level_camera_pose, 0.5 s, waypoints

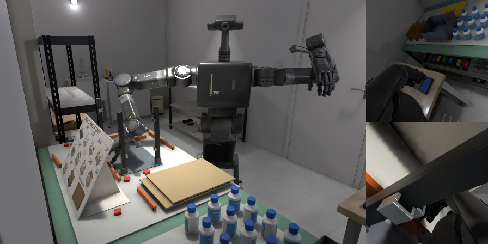R -370 554 1102, -32 93 16, -82 -19 -54, 19, tips 15 31 123, 24 66 125, 6 64 124, -10 41 65, -21 39 59. L 567 191 1048, 0 100 0, 9 0 100, 96, tips 15 12 123, 21 -106 124, 4 -106 125, -13 -107 122, -28 -104 102. Base. Camera 598, 0 30 95, 100 0 0
R407638525468593516418481446019t500500500i500500500m500500500r500500500l500500500 L642548512500600500509500600096t500500500i500500500m500500500r500500500l500500500 B500500500

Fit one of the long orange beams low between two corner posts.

R408642525468593516418481446024t499496501i500500501m500502501r500500501l500500501
